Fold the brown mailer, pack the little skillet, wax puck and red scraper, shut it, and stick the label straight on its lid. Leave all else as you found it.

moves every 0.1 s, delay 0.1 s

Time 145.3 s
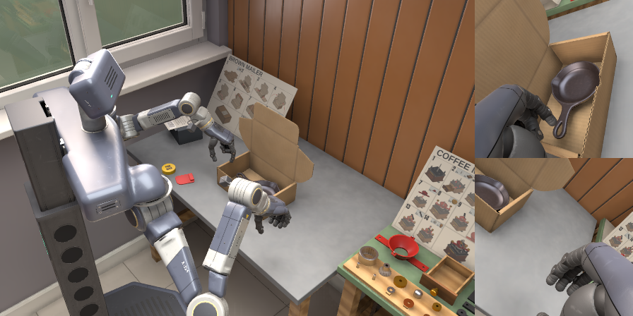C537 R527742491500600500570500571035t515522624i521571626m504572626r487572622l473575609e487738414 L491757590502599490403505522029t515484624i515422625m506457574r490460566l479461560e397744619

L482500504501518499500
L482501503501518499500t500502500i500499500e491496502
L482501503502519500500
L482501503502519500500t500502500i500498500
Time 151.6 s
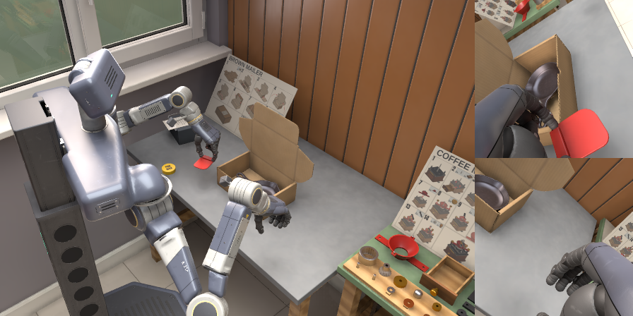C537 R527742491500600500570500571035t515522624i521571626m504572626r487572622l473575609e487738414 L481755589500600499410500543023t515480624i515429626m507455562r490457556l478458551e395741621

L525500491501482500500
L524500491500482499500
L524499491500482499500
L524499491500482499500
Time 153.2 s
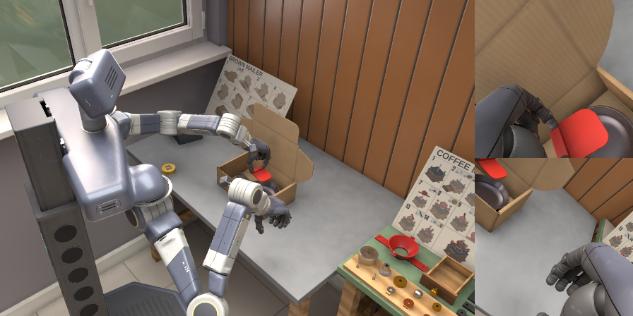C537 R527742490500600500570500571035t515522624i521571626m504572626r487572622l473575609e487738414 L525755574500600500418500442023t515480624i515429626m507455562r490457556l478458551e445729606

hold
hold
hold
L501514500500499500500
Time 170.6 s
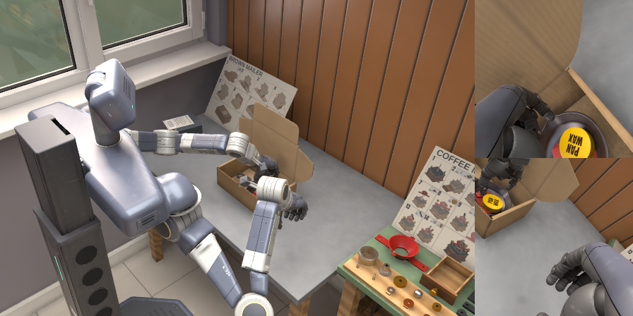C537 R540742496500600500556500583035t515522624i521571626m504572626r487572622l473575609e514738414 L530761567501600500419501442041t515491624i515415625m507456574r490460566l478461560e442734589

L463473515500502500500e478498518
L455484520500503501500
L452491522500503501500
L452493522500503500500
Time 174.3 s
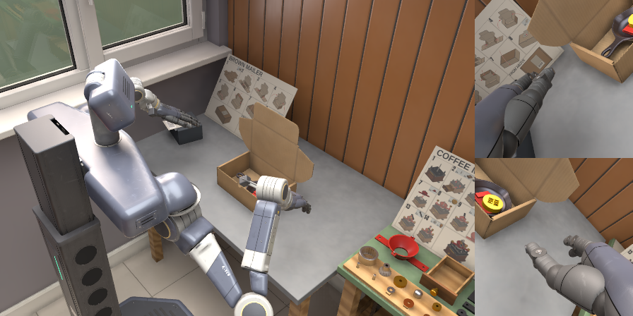C537 R540742496500600500556500583036t567592582i526640601m504644610r483632609l462614594e514738414 L446742605500600500410500457030t556396574i527357597m504347602r483361604l460377585e367745590

Rt490512491i500503496m500509492r499510491l499508492 Lt500499500
Rt495504498r499507493l499503496
R496495509501500500500t497501500 L504498501496499499500r500501500
R490486526504499499500t498500502l500501499 L513497505490497496500r500497496
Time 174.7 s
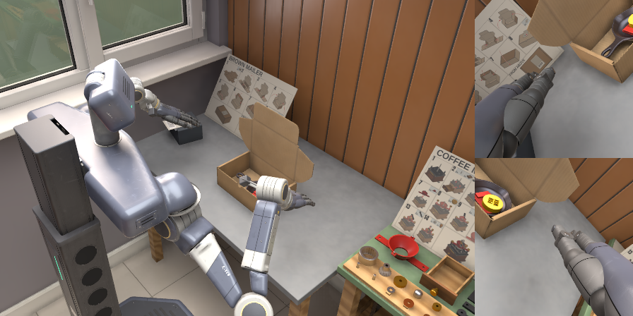C537 R539741498500600500556500583029t556604574i526643597m504653602r482644598l460622585e516738415 L447741605501600497410499456029t556396574i527357597m504347602r482359602l460377585e368745591

R486480538506499498500t499500501 L520497508486495494500
R485478541506499499500 L521497507485494494500
R485478541506499499500e529480531 L521496507485494494500
R485478540506500499500t501500499e526479533 L521496506485494494500r500497496
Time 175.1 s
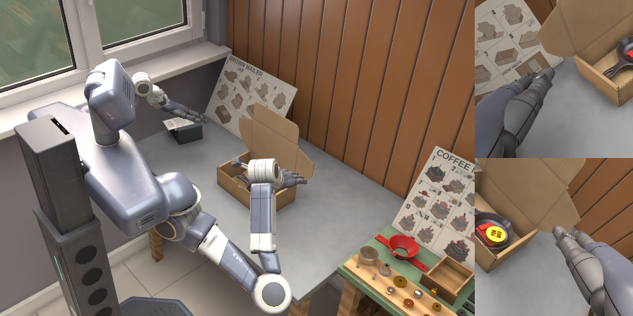C537 R533732516502600509555491583030t556604575i526643597m504653602r482645598l460623585e529730428 L457740608510596475414496449029t556396574i527357597m504347602r483358601l460377585e375745595

R484478540506500499500e523481537 L520496506485494494500
R485479540507499498500t500500499e518482538 L520497506485494494500r500501500
R485479540507499498500t499500500e515482538 L520497506484494494500r500497496
R485478540507499499500e512481540 L521497506484493493500
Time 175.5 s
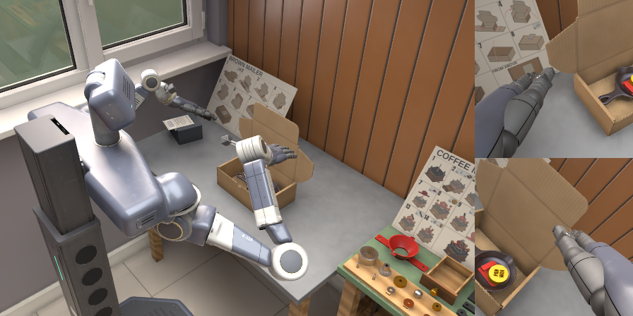C537 R527722535504598518554483582029t556604574i526643597m504653602r482645598l460623585e537721445 L467738610522586454418490443029t556396574i527357597m504347602r483360603l460377585e381745596

R486479541506499499500e510482539 L521497506485493493500
R488481542506499499500 L520497506485494494500
R493486543505499499500 L520497506485494494500
R501493545504499499500 L521497505485494494500
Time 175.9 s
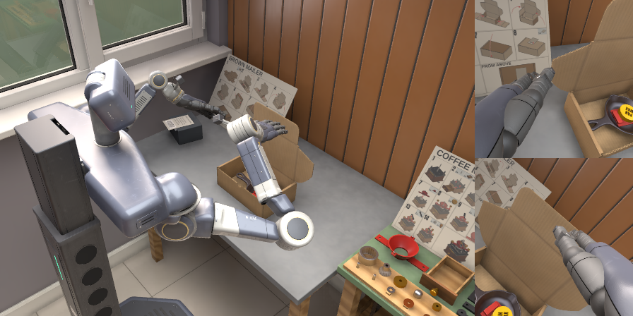C537 R522714555505596526552475582029t555604574i526643597m504653602r482645598l460623585e540714463 L477737612534570438423484439029t556396574i527357597m504347602r483358601l460377585e387747597

R509500545503500499500 L521498505485494494500
R516507543502500499500e496498525 L521498505485494494500
R519511542e496499521 L521498505485494494500
R521512541 L521497504485494494500
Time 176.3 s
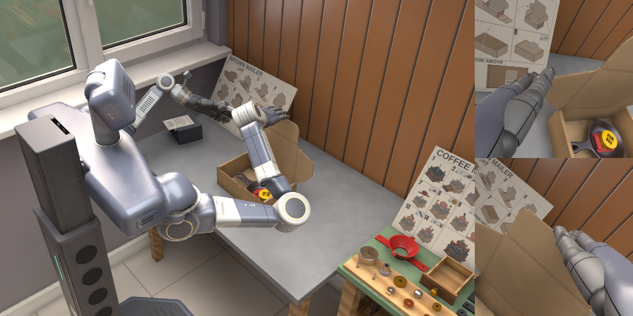C537 R528716575505596528552473581029t555604574i526643597m504653602r482645598l460623585e539712475 L487735615546550427426475437029t556396574i527357597m504347602r483358601l460377585e393749596

R516509531 L521498504485493494500
R508505513 L522498504485493494500
L527499503486494494500e514502498
L536501501487495495500e518499500
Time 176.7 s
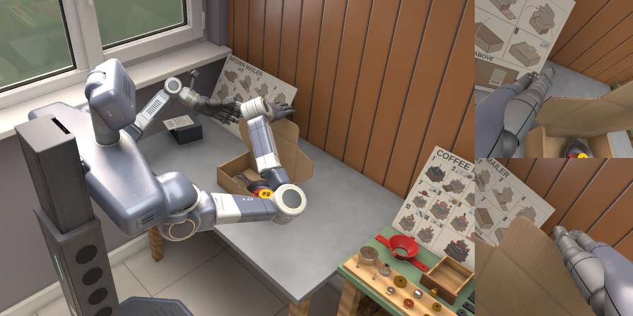C537 R532719584506596528552473581029t555604574i526643597m504653602r482645598l460623585e537713480 L498734617557528422430467437029t556396574i527357597m504347602r483358601l460377585e399750594

L543505498491496496500
L547508496496498498500
L537507496
L517503497
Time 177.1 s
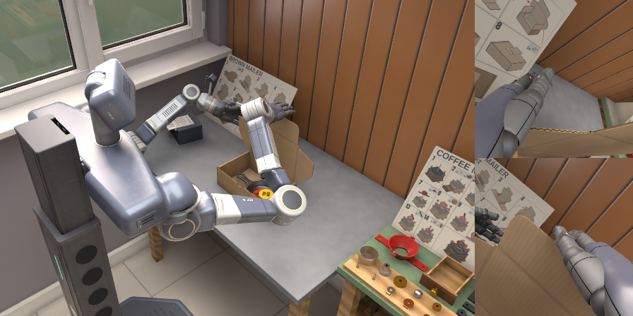C537 R533719584506596529552473581029t555604574i526643597m504653602r482645598l460623585e537713480 L517737616560519422430463438029t556396574i527357597m504347602r483358601l460377585e410748595

L503499499
hold
hold
hold
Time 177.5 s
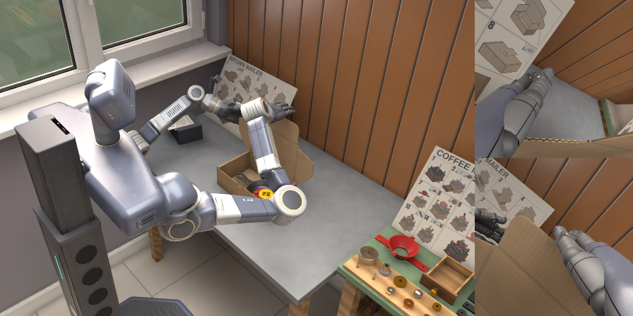C537 R532719584506596529552472581029t555604574i526643597m504653602r482645598l460623585e537713480 L518737616560519422431464438029t556396574i527357597m504347602r483358601l460377585e410748595

hold
R500499499 L500500498
R500499499
hold
hold
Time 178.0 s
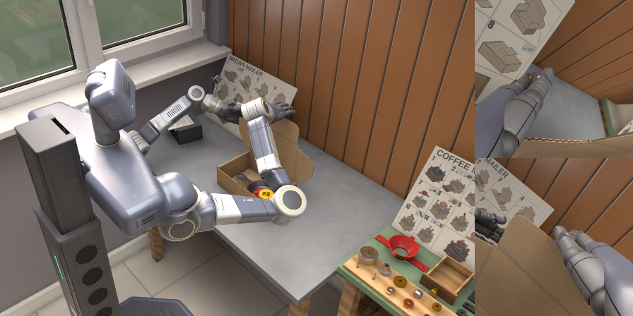C537 R533719584506596529552473581029t555604574i526643597m504653602r482645598l460623585e537713480 L518737616560519422431464437029t556396574i527357597m504347602r483358601l460377585e410748595

R494510493501499500500 L499499499
R488519487502497498500
R489518487506498493500
R491515490510500488500m500501499r500501499
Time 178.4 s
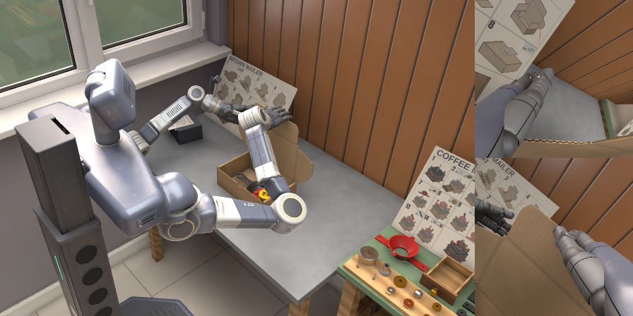C537 R529724580510593534548465581030t555604574i527643596m504654602r482645597l461623585e537719475 L518737616560519422431464437029t556396574i527357597m504347602r483358601l460377585e410748595

R492518491511500487500m500501498r500501499e495527480
R493521493511500488500m500501499r500501499e493530479
R494525494511500488500i500499501m500500499l499499501e488536480
R495530495511500489500i500499502m500499501r500498502e483540480
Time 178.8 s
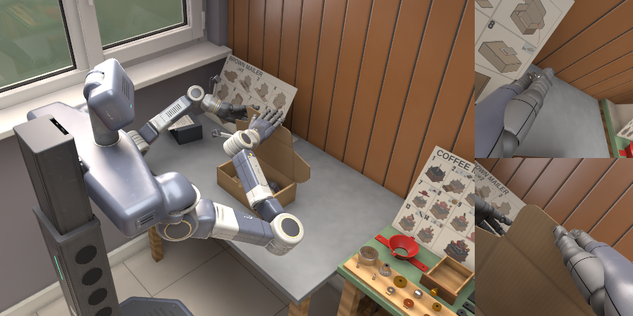C537 R526728578531580552536440571032t555604574i527644595m504657598r482649593l460624583e534732466 L518737616560519422431464437029t556396574i527357597m504347602r483358601l460377585e410748595

R497538496510501491500m500496504r500497503
R501544499508501492500m500495506r500497503
R504539502509500491500m499494506r500498502l500498502
R505534503509500490500m499499499l500500501e464537483
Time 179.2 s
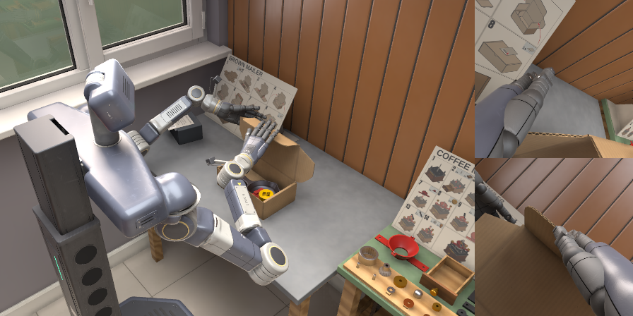C537 R526742578543564564525424560028t555604574i527643597m505651605r482645597l460622585e521752457 L518737616560519422431464438029t556396574i527357597m504347602r483358601l460377585e411748595

R508531505509501490500m499501497e463532489
R509526505508500491500m499503495
R500503493505500495500i500500499m499502494
R491477479502500501500m499503493l501500500
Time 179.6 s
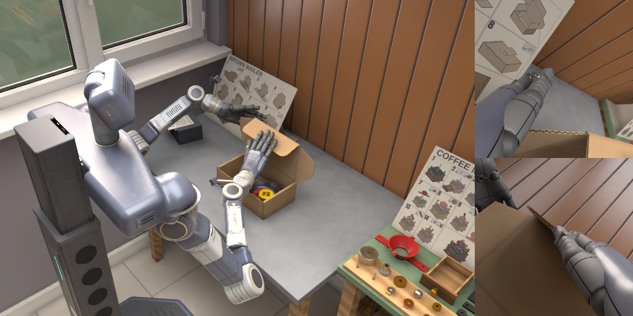C537 R528750578551550570514415551029t555604574i527643598m504652604r482645597l460623585e508763452 L518737616560519422431464437029t556396574i527357597m504347602r483358601l460377585e410748595

R492469473500499509500m500502496
R498475473500499515500m500502499l500500499
R504483477500499518500e519482484
R507488481500498518500m500499502e519481484
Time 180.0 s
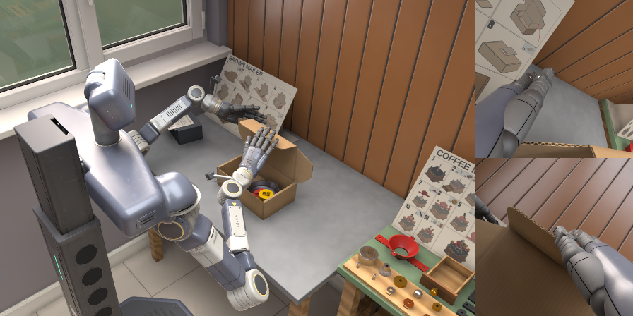C537 R526739567540558571529419550030t555604574i527643597m504654601r482645597l461622587e514757444 L518737616560519422431464437029t556396574i527357597m504347602r483358601l460377585e410748595

R508491483501498518500e515482483
R508492483501499518500
R508491483500499518500l499502496
R508491483501498518500
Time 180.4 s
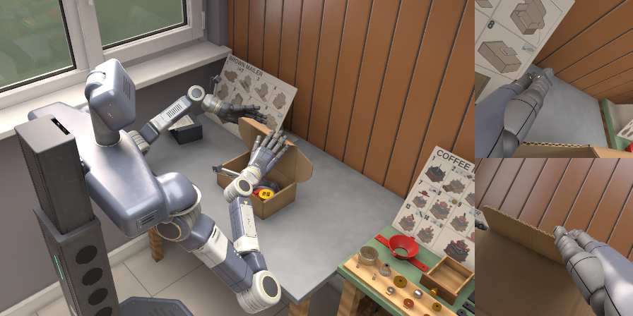C537 R529735560521566572550429551029t555604574i527643597m504653602r482645597l461621588e520749437 L518737616560519422431464437029t556396574i527357597m504347602r483358601l460377585e410748595

R508492483501498518500l499502497
R508492483500498518500
R508493483500498518500
R509493484501499518500
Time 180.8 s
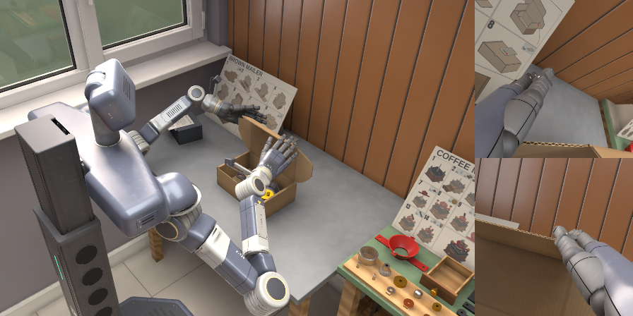C537 R532732552499568573566445552029t555604574i527643597m504653602r482645597l460621588e524738427 L518737616560519422431464437029t556396574i527357597m504347602r483358601l460377585e410748595

R510493486501499518500l500502497e506468479
R510494487500498518500e507463480
R511496489500498518500e505465483
R511497491501498518500e504465486
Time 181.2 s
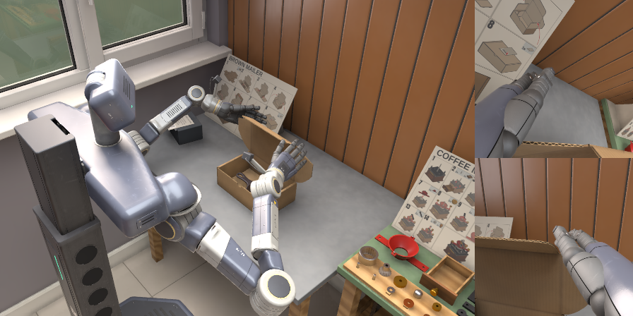C537 R537730547479565573577465553029t555604574i527643597m504653602r482645597l461621588e526723418 L518737616560519422431464437029t556396574i527357597m504347602r483358601l460377585e410748595

R512499492501498518500
R514499494500499518500
R515500497500499518500
R516501499501499518500
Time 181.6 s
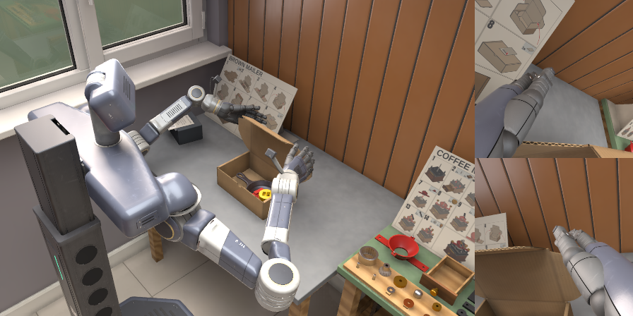C537 R543729544461556573583487554029t555604574i527643597m504653602r482645597l461621588e527711415 L518737616560519422431464437029t556396574i527357597m504347602r483358601l460377585e410748595

R516502501501499518500e503516509
R516503502501498518500e504519513
R518504504501498517500e505519516
R518505505501499517500e506516518
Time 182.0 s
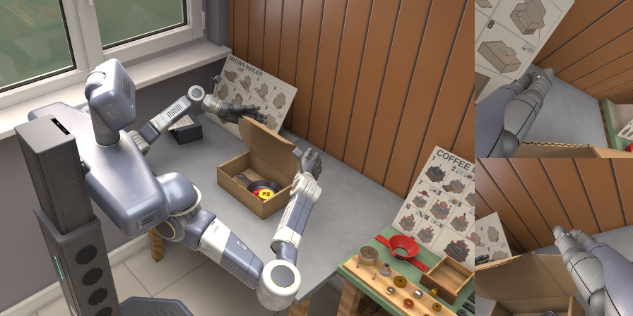C537 R550730545445542573582509557029t555604574i527643597m504653602r482645597l461621588e529719420 L518737616560519422431464437029t556396574i527357597m504347602r483358601l460377585e410748595

R518506506501499518500e507513520
R518507509501498518500
R518508518500499517500
R516509528500499514500
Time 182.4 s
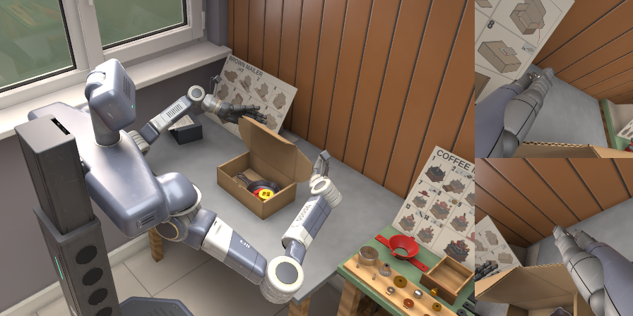C537 R558733550434524571575531559029t555604574i527643597m504653602r482645597l461621588e532724431 L518737616560519422431464437029t556396574i527357597m504347602r483358601l460377585e410748595

R510510539500499508500
R504510543
R501505528500501500500e506498525
Re503497508
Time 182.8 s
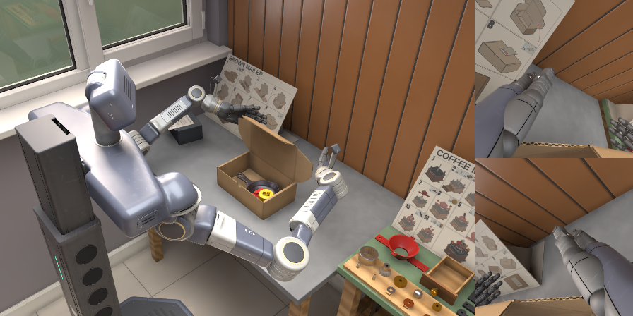C537 R561737566432519570572536560029t555604574i527643597m504653602r482645597l461621588e536726447 L518737616560519422431464437029t556396574i527357597m504347602r483358601l460377585e410748595

hold
R499499498
hold
Re497510505
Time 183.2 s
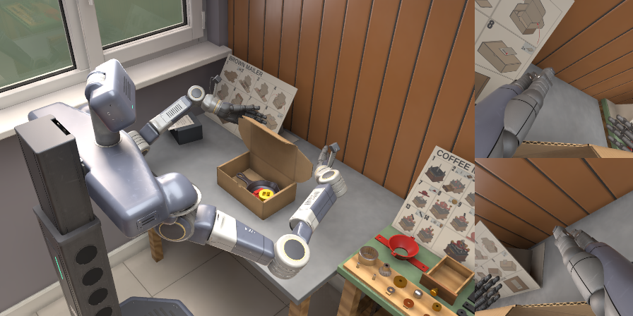C537 R562737566432519571572536559029t555604574i527643597m504653602r482645597l461621587e537725446 L518737616560519422431464437029t556396574i527357597m504347602r483358601l460377585e410748595

Re494519509
Re492522511
R499499500e491522512
Re491521514
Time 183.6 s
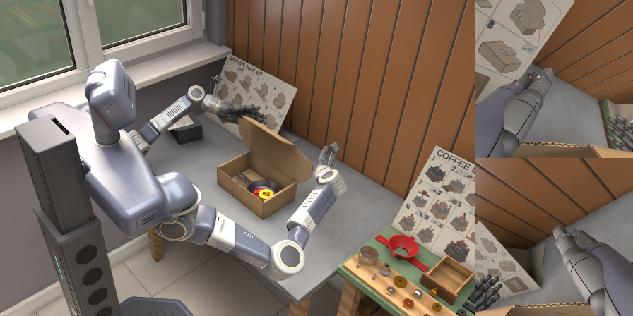C537 R562737566432519571572536559029t555604574i527643597m504653602r482645597l461621587e533734450 L518737616560519422431464437029t556396574i527357597m504347602r483358601l460377585e410748595

Re491520515
Re490518516
Re490517517
Re490516517
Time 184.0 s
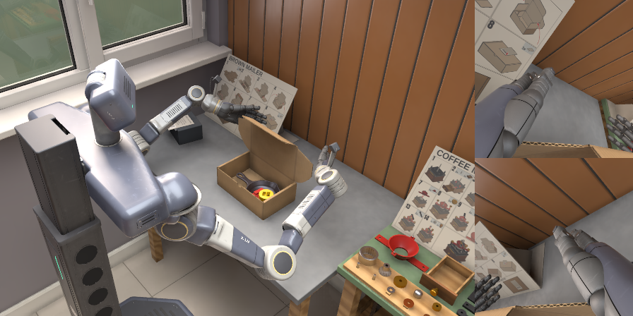C537 R562737566432519571572536559029t555604574i527643597m504653602r482645597l461621587e529743457 L518737616560519422431464437029t556396574i527357597m504347602r483358601l460377585e410748595

Re490514518
Re489512519
Re489511520
Re489510520
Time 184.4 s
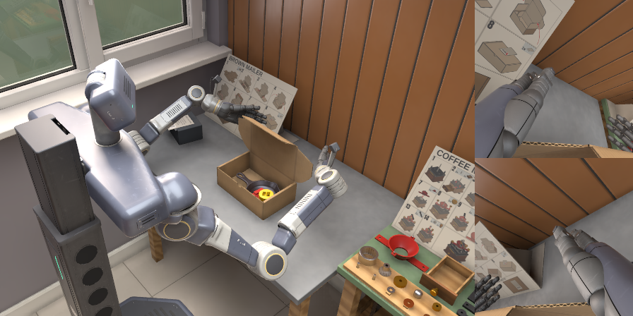C537 R562737566432519571572536559029t555604574i527643597m504653602r482645597l461622587e524749464 L518737616560519422431464437029t556396574i527357597m504347602r483358601l460377585e410748595

R496499500e489510519 L499499497
R486499500500501500500e486513512 L499499487500499500500
R477500500500503500500l499502497e483516502 L497500477500496500500
R473500496500508499500 L492500474500491500500
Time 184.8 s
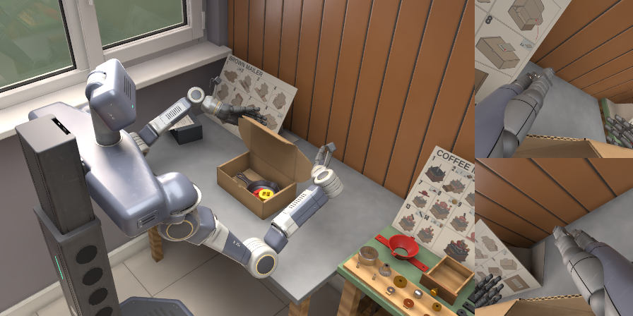C537 R556737567434519573574536557029t555604574i527643597m504653602r482645597l460622587e517755469 L518737611562519424433464436029t556396574i527357597m504347602r483358601l460377585e408752592

R473500494500513499500 L489500474500487500500
R473500497501516500500l500501498 L493500472500485500500
R472499503501517501500 L499499471500483500500
R475500509500517501500l500502497 L506499473500483500500
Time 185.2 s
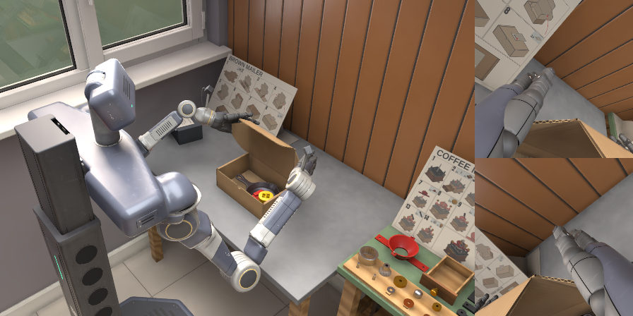C537 R546737566454520586586535538029t555604574i527643596m504653602r482645597l460621588e504766465 L515737601578520441450464421029t556396574i527357597m504347602r483358601l460377585e402762582

R480499513501517501500 L511499478499483499500e505511484
R488494513502515503500l500503495 L512494486497485499500e509505491
R495489512503512505500l500502496 L511488493495488498500e514500497
R500484509504509507500 L509484498493490498500
